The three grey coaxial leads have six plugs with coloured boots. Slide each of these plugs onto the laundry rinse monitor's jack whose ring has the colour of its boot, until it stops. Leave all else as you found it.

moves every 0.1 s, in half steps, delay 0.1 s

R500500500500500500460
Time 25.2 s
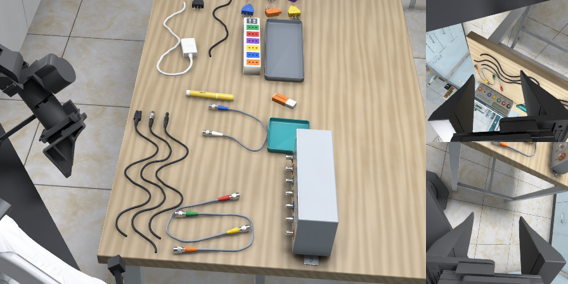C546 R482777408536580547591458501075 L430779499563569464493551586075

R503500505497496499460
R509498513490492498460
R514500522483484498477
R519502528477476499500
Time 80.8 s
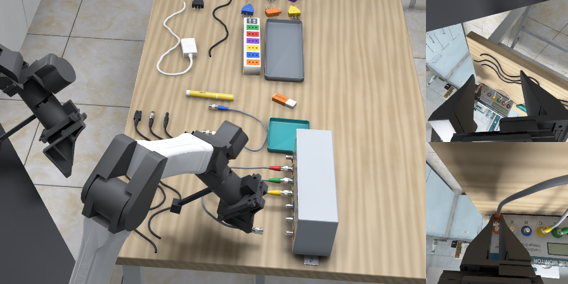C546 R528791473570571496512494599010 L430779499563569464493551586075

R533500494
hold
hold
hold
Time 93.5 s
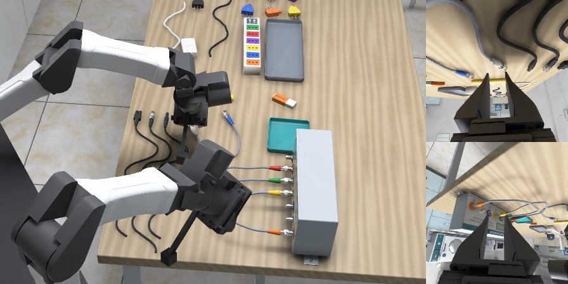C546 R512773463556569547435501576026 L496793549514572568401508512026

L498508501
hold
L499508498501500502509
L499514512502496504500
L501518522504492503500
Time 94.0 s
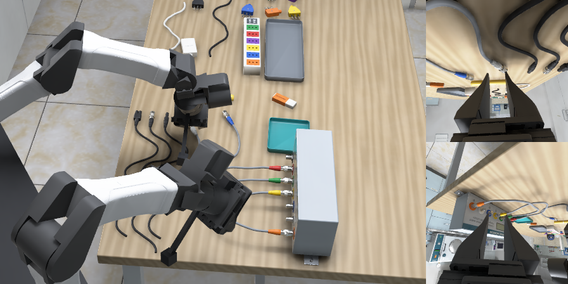C546 R512773463556569547435501576026 L495794549514572568401508511035

L502526530504490503500
L501530531504492503500
L501530522
L499526514
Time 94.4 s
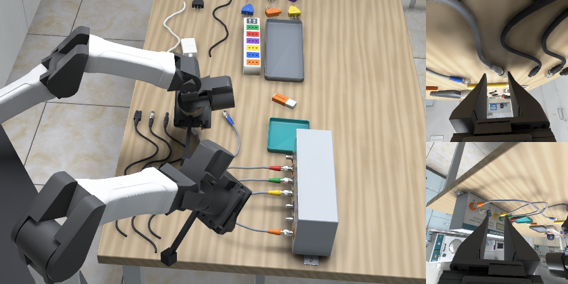C546 R512773463556569547435501576026 L496798554509571570400506507035

L499516507
hold
L497514504501498502500
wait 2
L497512506501498502465
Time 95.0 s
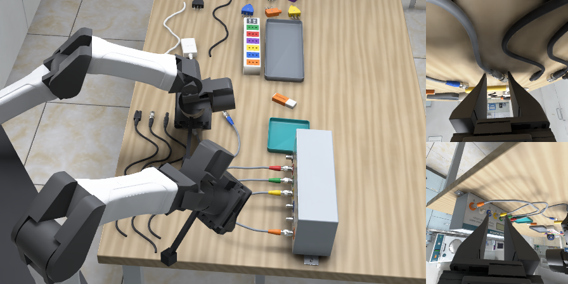C546 R512773463556569547435501576026 L496800554509571570400506506035

hold
hold
hold
L499510503
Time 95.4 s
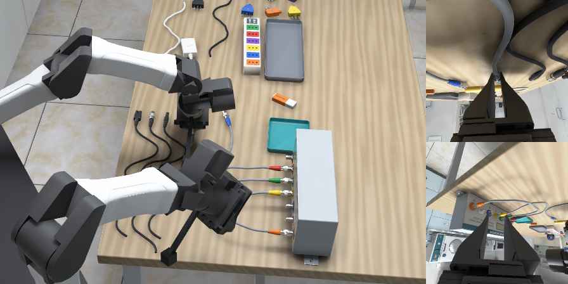C546 R512773463556569547435501576026 L496800554509571570400506506010

L499484503500502500500
L499454503500506500500
L504428495500524500500
L511418494502540499500
L517434493504552498500
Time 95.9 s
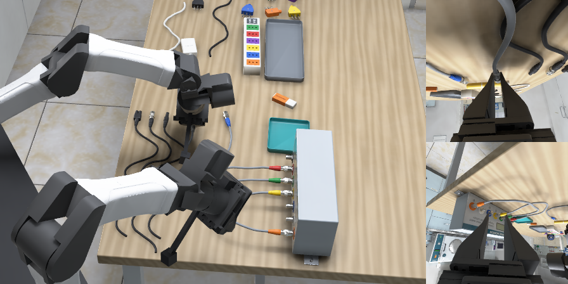C546 R512773463556569547435501576026 L496793554515571569401505516010

L520464494504560500500
L520494487505564502500
L520516487504564503500
L515540490504556503500
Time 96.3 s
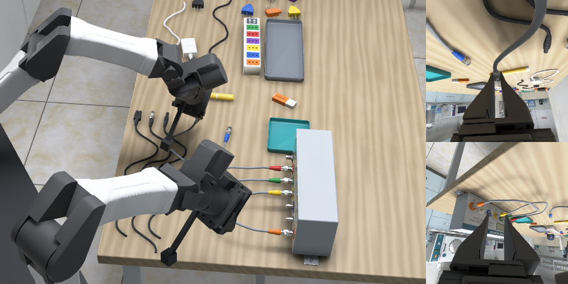C546 R512773463556569547435501576026 L500788552539569560415503553010

L511556494504542503500
L505552497503524501500
L506534499502512499500
L504518500
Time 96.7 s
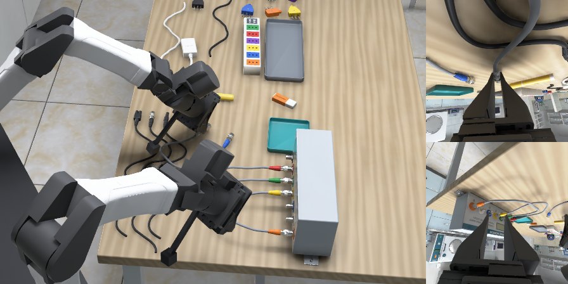C546 R512773463556569547435501576026 L501797551551569550430500572010

L500514500
L496514502499500503500
hold
hold
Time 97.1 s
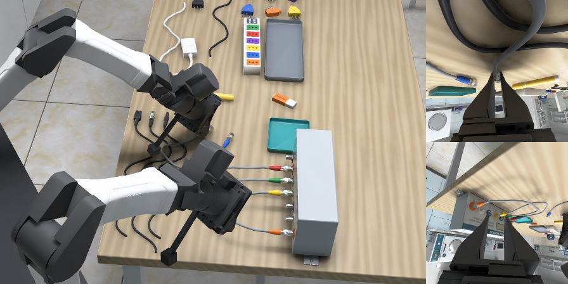C546 R512773463556569547435501576026 L502798551553569550431500572010

hold
L500484500500500500500
L501462497499500498500
L504460482499500498500
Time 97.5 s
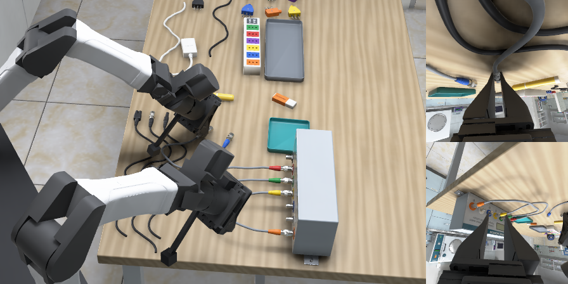C546 R512773463556569547435501576026 L502797550553569550431500573010

L512470462499502498500
L515498456499504498500
L514520463
L512528476499502498500
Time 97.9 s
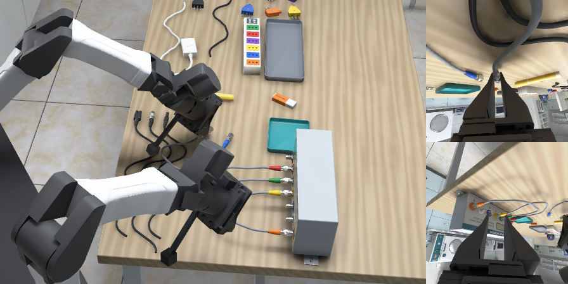C546 R512773463556569547435501576026 L503796543553570548433501574010

L507526483500502500500
hold
L500512496
hold
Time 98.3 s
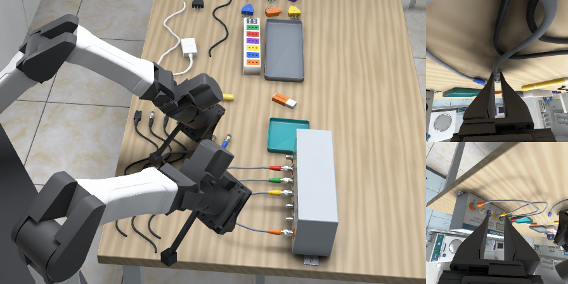C546 R512773463556569547435501576026 L504798541554569548433501574010

hold
R504500529502498499503 L498508496500500500516
R507504564502494499500 L496504497
R509508602503490496500 L491476500501502502500
R504510627503488496500 L480440501
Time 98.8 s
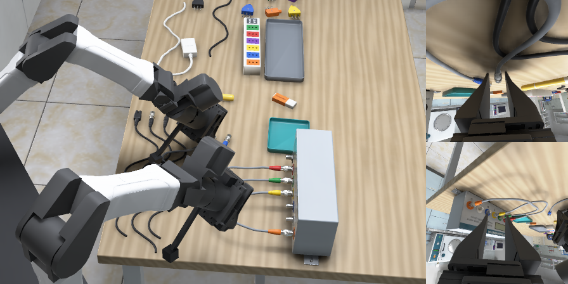C546 R513774470555568548434500575029 L504798542554569548433501574026

R497512635504486498500 L457408509500510500500
R493514637504484498500 L434392521501516497500
R492518635502484499500 L416402533503520496500
R493522633499486498500 L404422542504522498500
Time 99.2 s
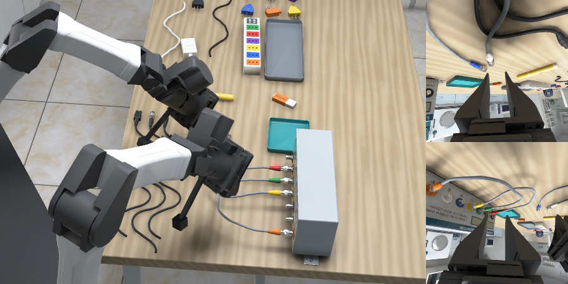C546 R512776499551565556426500567029 L493779546558569544440500580026

R496524629499486498500 L392452544503526501500
R495524627499486498500 L381472545504528503500
R494526621500486500500 L376484543504528503500
R494524612500486500500 L379488541505528502500
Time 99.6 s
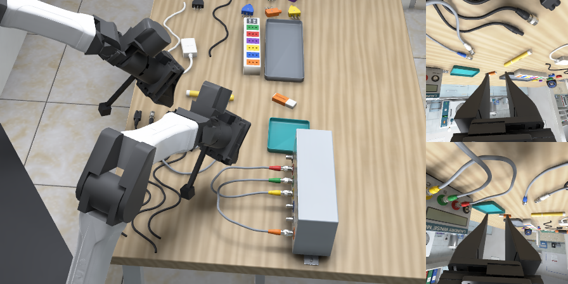C546 R512779524547563562420500560029 L471772555564568535454497589026

R493524599498486501500 L386494537505526502500
R495526589497488499500 L398498534504524503500
R494540569497490499500 L427500525501518502500
R493560551 L452500516501512502500
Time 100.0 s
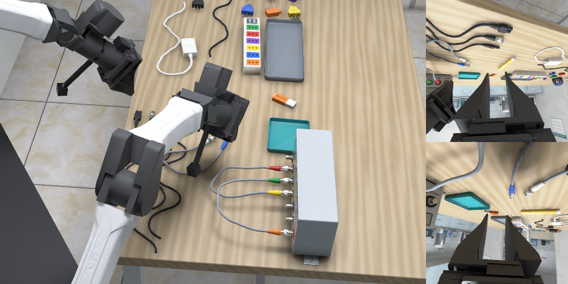C546 R512780540544561566417500555029 L454771561567569527467495594026

R493570524495496503500 L475500509
R493564508 L488500502500502500500
R496534502
R498502505502498499500
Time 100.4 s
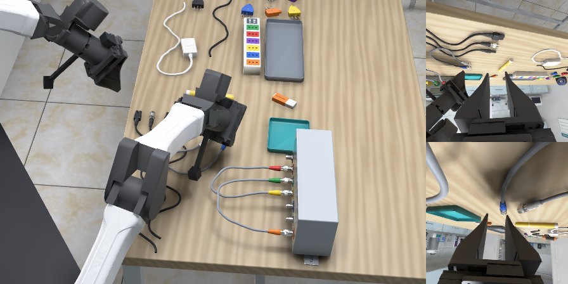C546 R512793543541564564416501554029 L449771563568569525471494595026

hold
hold
R495508516502494499500
R492518527504490500500
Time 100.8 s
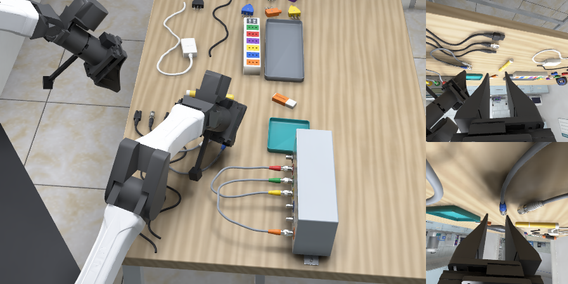C546 R511793544541563565415501553029 L449771563568569525471494595026

R495526525
R499528514
hold
R494512506498496501500
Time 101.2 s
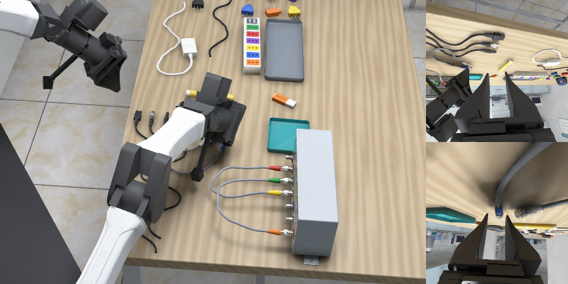C546 R512797548539562568414500551029 L449771563568569525471494595026

hold
hold
R492510498
R493516495
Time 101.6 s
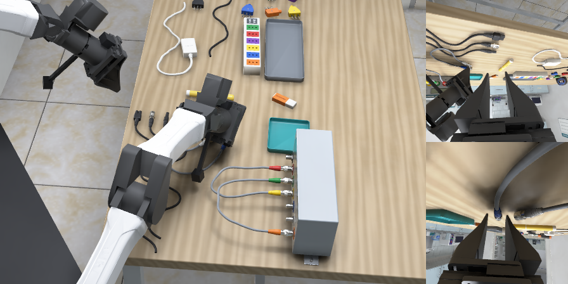C546 R511797548539562568413499550029 L449771563568569525471494595026

R493516490496498502500
R494510492
hold
hold
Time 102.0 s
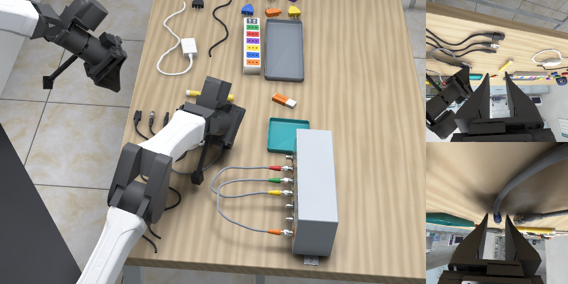C546 R511798548539562568413499550029 L449771563568569525471494595026

R494510494496498500471
hold
hold
hold
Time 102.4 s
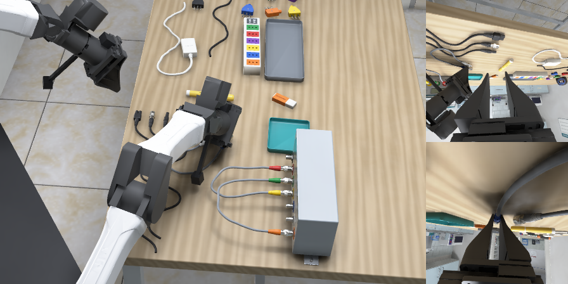C546 R511798548539562568413500549010 L449771563568569525471494595026

R494504494
R496478497498500501500
R497448499500500500500
R501410497504504500500
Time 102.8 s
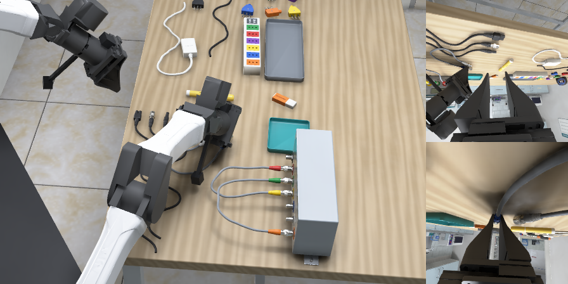C546 R511796547538563568413500549010 L449771563568569525471494595026

R504382486506510499500
R502384465506518499500
R507404440506530499500
R518432414507544501500
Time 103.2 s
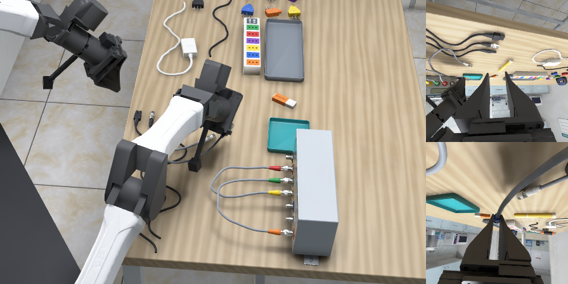C546 R512781542544563564418499557010 L449771563568569525471494595026

R532450397507556501500
R545468384507564501500
R547482375505570502500
R547496371505574504500
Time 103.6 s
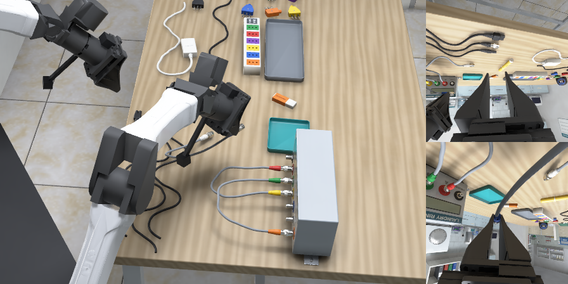C546 R517774521563563545444497582010 L449771563568569525471494595026

R545508375505576504500
R539532382504576503500
R533554396504572503500
R532564429503552501500
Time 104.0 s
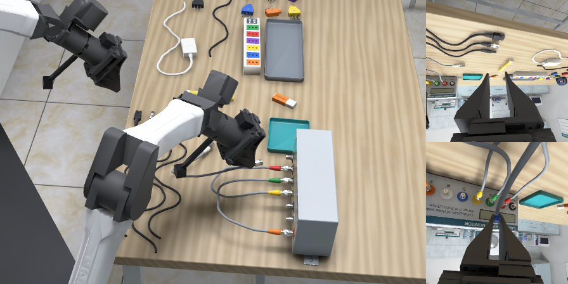C546 R525779498575565511490495599010 L449771563568569525471494595026

R538562462504530498500
R538546482
R537520494502504499500
R526504498
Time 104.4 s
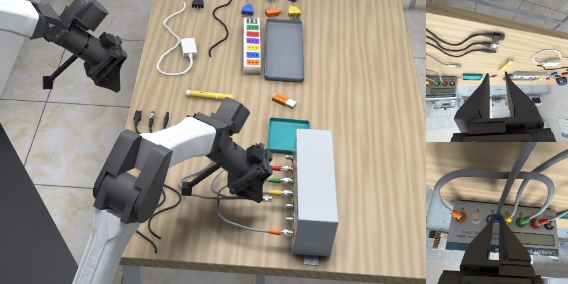C546 R532789491576565499508493599010 L449771563568569525471494595026

hold
hold
hold
hold
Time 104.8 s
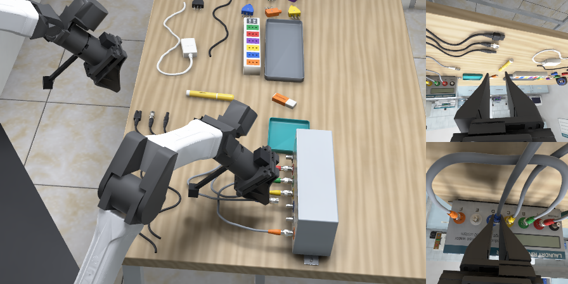C546 R533788491576565499508492599010 L449771563568569525471494595026

hold
hold
R512506496
R517508493
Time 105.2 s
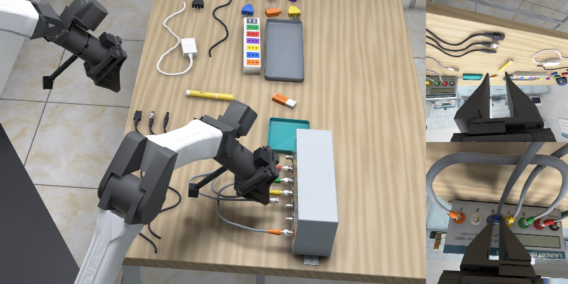C546 R534788491576565499508492599010 L449771563568569525471494595026

R519510490
R519510490
R519510490
R519504492
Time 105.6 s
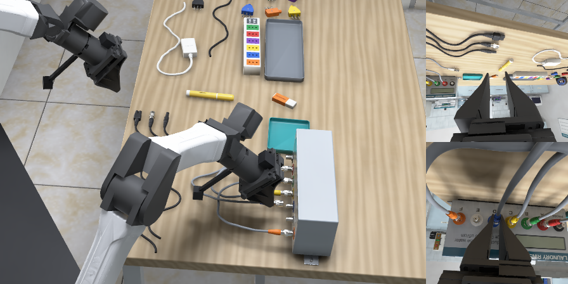C546 R537789490576565499508492599010 L449771563568569525471494595026

R526494493502504495500
R533486494504508491500
R531486495
R527486495502506492500
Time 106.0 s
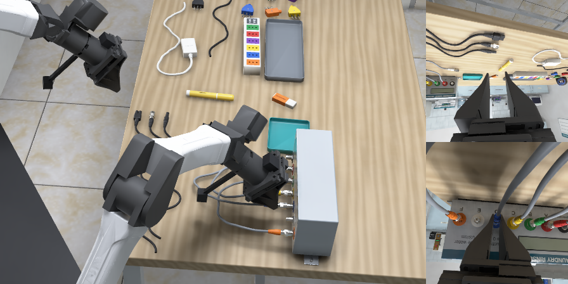C546 R539790489577564499509492599010 L449771563568569525471494595026

hold
R527486495
R530484493503508489500
R552470486508516480500
R580452476511524469500
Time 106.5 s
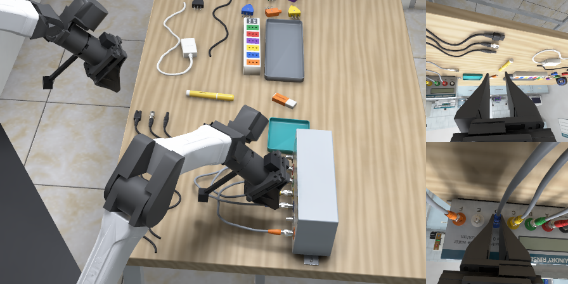C546 R539789489577564498509492599010 L449771563568569525471494595026

R614428460515534456500
R651402443519546442500
R681372423524558431500
R702348407529568422500
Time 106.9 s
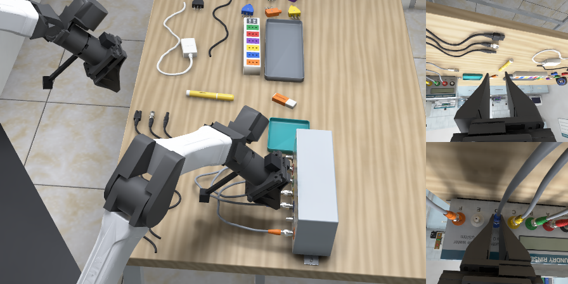C546 R542789488579561497511492599010 L449771563568569525471494595026

R698344404530568423500
R690346411531566425500
R665372431527554436500
R636402453523540449500
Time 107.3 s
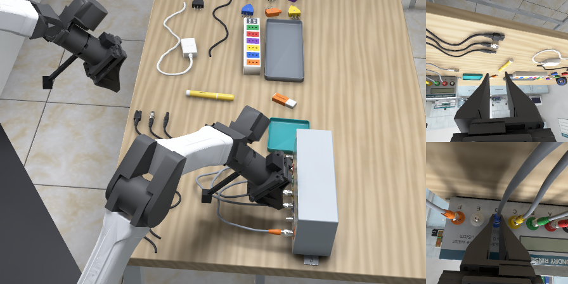C546 R541790488578562497510493599010 L449771563568569525471494595026

R598430471517528464500
R561458488511516478500
R521488500505504493500
R489510510500496504500
R493510508500496504500
R502504504501498502500
R504504503500500500500
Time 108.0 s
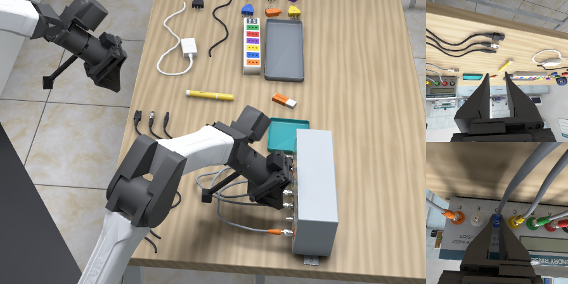C546 R541790489577563498509493599010 L449771563568569525471494595026

hold
hold
R505504502502500499516
hold
hold
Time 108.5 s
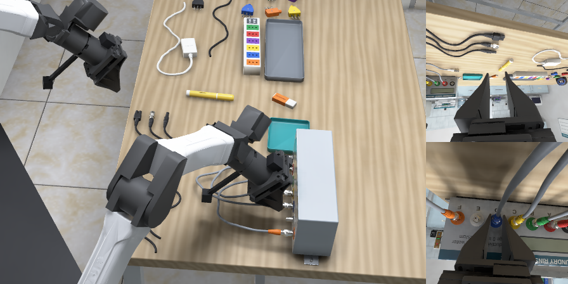C546 R541789489578563498508492599026 L449771563568569525471494595026

hold
R498490501
R492458506500498500500
R479436525499486503500
R459430560499468503500
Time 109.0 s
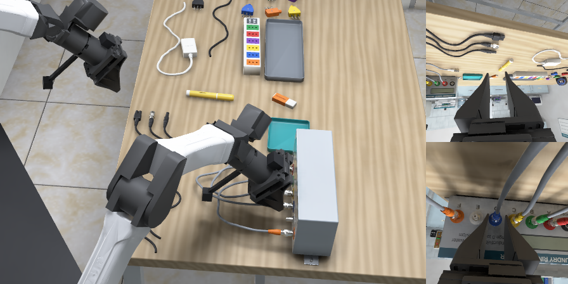C546 R540786490577564499507493600026 L449771563568569525471494595026

R440446593498450505500
R432468611498440505500
R432486615496438505500
R436502611493438504500
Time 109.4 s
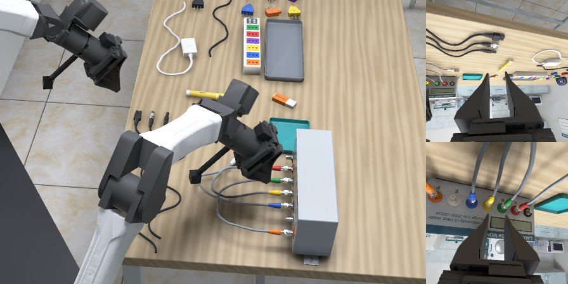C546 R529778507572566522476494597026 L449771563568569525471494595026

R437516603491440505500
R440526597489442506500
R451544578491452505500
R469570548493470504500
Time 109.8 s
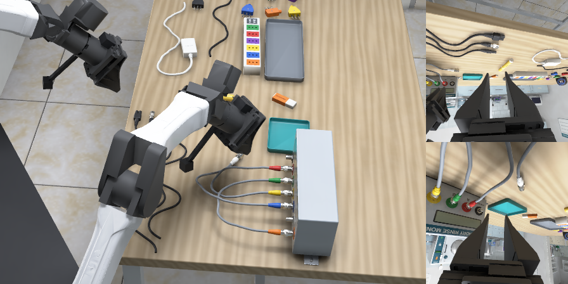C546 R518780528556569546439497579026 L449771563568569525471494595026

R483580518495486503500
R494558510
R496534502
R498520501
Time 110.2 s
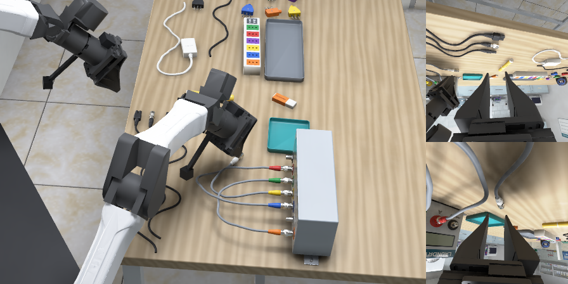C546 R516791531553570548434498576026 L449771563568569525471494595026

hold
hold
hold
R498510501494498506503
R503510501489500510500
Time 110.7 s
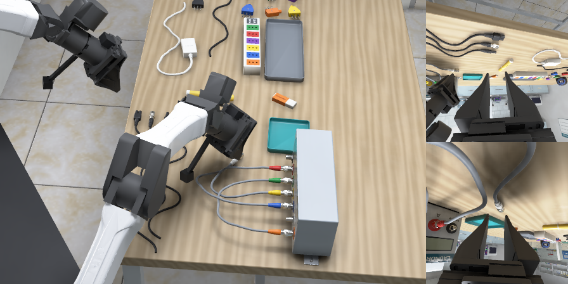C546 R517792531552571547434498576029 L449771563568569525471494595026

R500510504487498514500
R502514499487500514500
R501518493489500513500
R502518490489500510500
